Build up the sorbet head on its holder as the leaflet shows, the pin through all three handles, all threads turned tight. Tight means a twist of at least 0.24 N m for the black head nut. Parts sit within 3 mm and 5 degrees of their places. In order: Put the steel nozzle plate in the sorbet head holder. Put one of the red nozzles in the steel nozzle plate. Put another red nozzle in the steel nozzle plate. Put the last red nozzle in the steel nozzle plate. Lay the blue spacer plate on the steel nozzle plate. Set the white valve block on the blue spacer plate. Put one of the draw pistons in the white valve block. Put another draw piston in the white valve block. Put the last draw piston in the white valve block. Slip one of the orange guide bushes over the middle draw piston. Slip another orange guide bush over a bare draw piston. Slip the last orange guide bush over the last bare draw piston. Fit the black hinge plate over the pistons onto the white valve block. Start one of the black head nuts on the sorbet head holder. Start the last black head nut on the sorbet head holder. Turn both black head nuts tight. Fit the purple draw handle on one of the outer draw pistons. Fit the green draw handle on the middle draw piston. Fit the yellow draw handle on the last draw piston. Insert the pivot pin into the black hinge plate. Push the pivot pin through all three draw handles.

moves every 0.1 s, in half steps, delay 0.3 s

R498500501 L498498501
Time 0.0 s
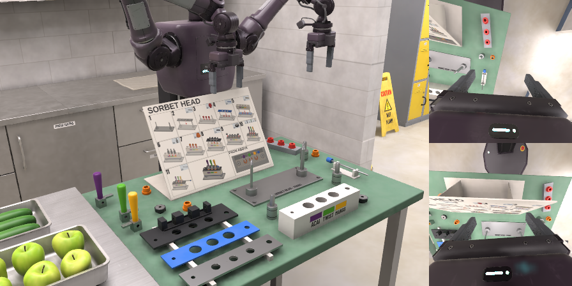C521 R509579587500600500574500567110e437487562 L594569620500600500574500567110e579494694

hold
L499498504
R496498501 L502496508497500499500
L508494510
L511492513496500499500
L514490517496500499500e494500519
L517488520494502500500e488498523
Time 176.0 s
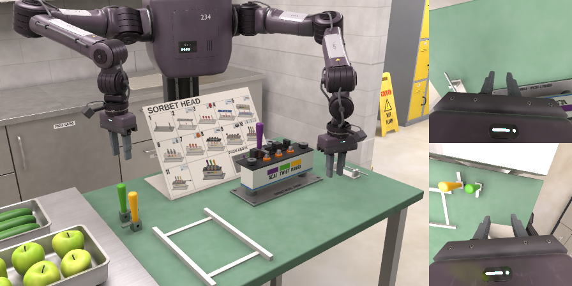C521 R431610520501600501424500565045e369515551 L589633529500600500406500465026e593530596

R477504495
R494500500498498501500
hold
hold
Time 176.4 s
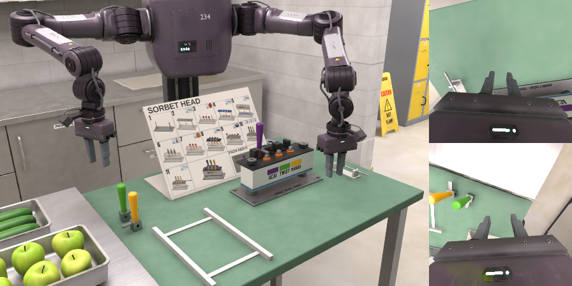C521 R414614516500600501414500551045e361522561 L588633529500600500406500465026e593530596

hold
hold
R503496503
hold
hold
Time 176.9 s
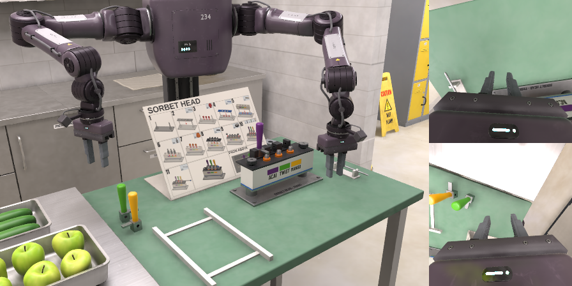C521 R414614516500600500414500551045e361523562 L589633529500600500406500465026e593530596

hold
B500500504
B500500518
B500500536
B501500551
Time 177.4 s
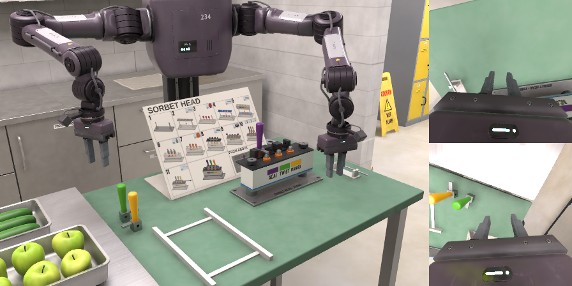C521 R415614516500600500414500551045e361522562 L589633529500600500406500465026e593530596

B501500558
B500500558
B500500550
B501500536
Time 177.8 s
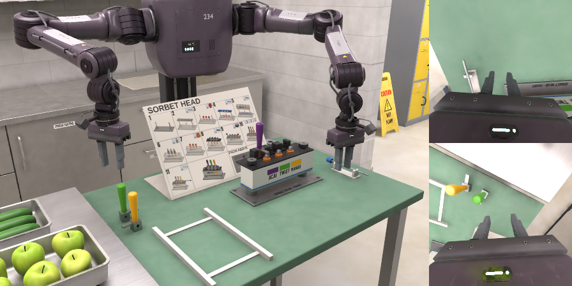C521 R429614510500600500408500540045e369522551 L601633544500600500411500454026e596530608

B500500518
hold
hold
hold
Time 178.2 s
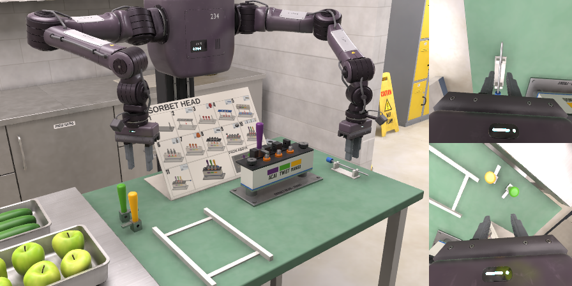C521 R447614505500600500404500528045e383522536 L612633561499600500418499443026e599530627

hold
hold
R485498494
R468500481
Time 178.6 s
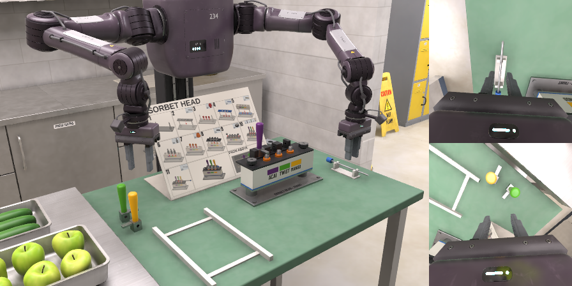C521 R447614505500600500404500527045e384522535 L612633562500600500418500442026e599530628

R455502473
R450504470
R458502476
R471500482
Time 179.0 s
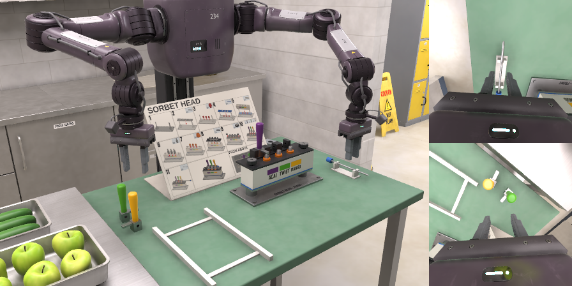C521 R443614502500600500404500527045e382523537 L612633562500600500418500442026e599530628

R487498492
hold
hold
hold
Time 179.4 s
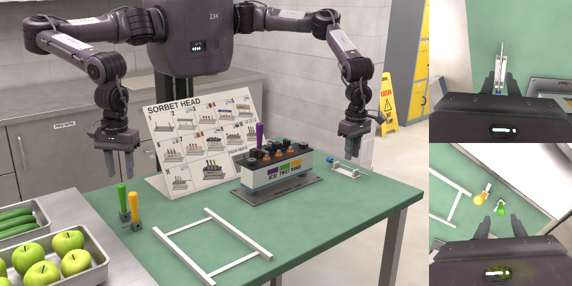C521 R434615496500600500404500527045e379525540 L612633562500600500418500442026e599530628

R499498503
R499510503500498500500
R498530501
R498544501498498501500
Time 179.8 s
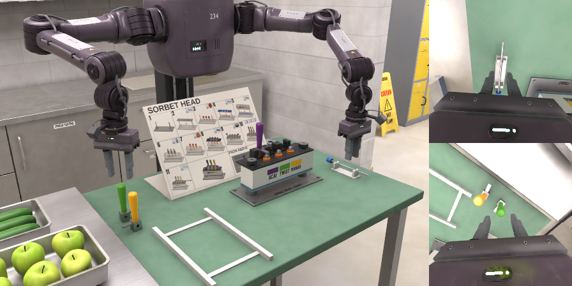C521 R435615496500600500404500527045e379525540 L612633562500600500418500442026e599530628

R499550503
R499544504
R499532504500500500500
R499518504
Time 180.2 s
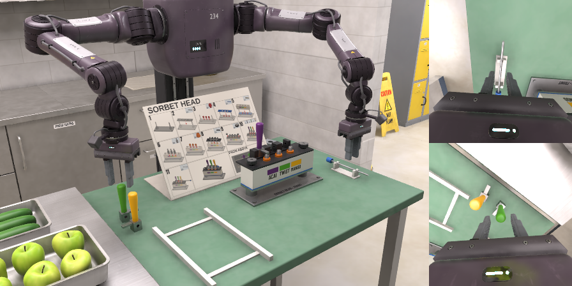C521 R434622496500600500403500526045e380525539 L612633562500600500418500442026e599530628

hold
R499498503
R499498503500500500465
hold
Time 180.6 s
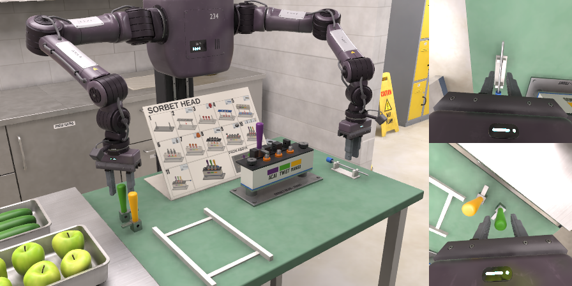C521 R434629496500600500403500526045e382525537 L612633562500600500418500442026e599530628

hold
hold
hold
hold
